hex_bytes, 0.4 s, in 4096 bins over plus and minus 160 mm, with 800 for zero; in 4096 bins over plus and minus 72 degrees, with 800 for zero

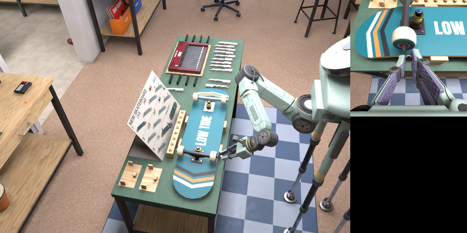R 158 1230 894, -68 71 17, 24 -1 97, 12. Base. Camera 1346, -5 72 69, 100 7 0

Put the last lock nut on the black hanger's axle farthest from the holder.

8017E780580380680CFF3800800800
